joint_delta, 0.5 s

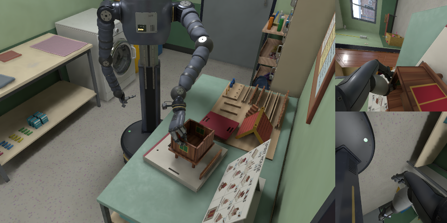R joints -6 14 -99 26 -83 32 -102, -157 -172 558, -63 68 -39, -27 -65 -71, 96, tips 15 -12 123, 21 106 124, 4 106 125, -13 107 122, -28 104 102. L joints 79 16 -109 50 -148 32 -149, 795 172 1000, 45 47 -76, -79 61 -9, 8, tips 14 -34 125, 25 -56 126, 6 -59 125, -10 -43 56, -22 -42 51. Torso joints 842. Base. Camera 1608 60 1821, -78 4 -62, 4 100 1

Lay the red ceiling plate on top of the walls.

R501500499502499500503500 L549593523670485619579564t501535499i499463499m500463500r500501506l500501506 B500500500
